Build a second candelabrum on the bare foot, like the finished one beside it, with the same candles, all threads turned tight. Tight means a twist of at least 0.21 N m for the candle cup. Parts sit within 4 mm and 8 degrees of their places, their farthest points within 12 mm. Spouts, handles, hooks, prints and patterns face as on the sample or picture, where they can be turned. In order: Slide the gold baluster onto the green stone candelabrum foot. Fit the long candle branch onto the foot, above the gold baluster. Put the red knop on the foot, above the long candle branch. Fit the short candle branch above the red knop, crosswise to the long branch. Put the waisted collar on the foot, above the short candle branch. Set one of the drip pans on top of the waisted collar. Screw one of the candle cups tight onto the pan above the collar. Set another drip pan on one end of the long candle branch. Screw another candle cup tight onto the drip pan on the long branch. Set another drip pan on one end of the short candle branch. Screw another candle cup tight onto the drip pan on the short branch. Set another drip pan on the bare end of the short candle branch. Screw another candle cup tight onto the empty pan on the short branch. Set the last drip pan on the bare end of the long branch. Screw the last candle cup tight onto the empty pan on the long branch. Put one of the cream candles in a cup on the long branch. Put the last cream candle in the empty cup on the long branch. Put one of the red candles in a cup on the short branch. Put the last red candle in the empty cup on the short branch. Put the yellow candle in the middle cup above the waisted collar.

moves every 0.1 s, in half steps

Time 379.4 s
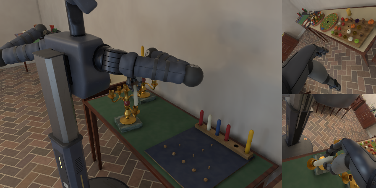C526 R488638541503600500402503519013t515531624i524557625m506561625r490543556l478542551e552592472 L340615641500600500519500402096t515512623i521394624m504394625r487393622l472396602e304591551

R495514497503500500500
R499508498
R500508500
R500510500
R500510500
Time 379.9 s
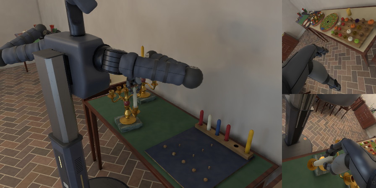C526 R487641540503600501402503519013t515531624i524557625m506561625r490543556l478542551e551593472 L340615641500600500519500402096t515512623i521394624m504394625r487393622l472396602e304591551

R500508500
R500504500
hold
Ri498493498
hold
Rt502519494i498492497m499490496
R502510499501500502500t504528489i497486494m499485493
